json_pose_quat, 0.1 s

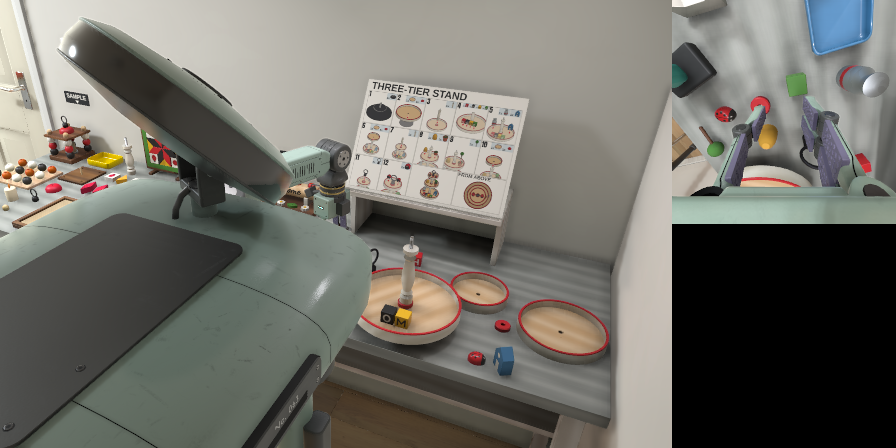R 831 161 84, 0 0 -100, 96 -26 0, 47. Base. Camera -258 -346 816, 79 36 -49, 42 -91 1
{"arm": {"position": [0.831, 0.161, 0.084], "rotation": [0.001, -0.795, -0.607, 0.002], "gripper": 0.047}, "base": [0.000, 0.000, 0.000]}

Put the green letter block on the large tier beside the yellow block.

{"arm": {"position": [0.849, 0.170, 0.078], "rotation": [0.001, -0.751, -0.661, 0.000]}}
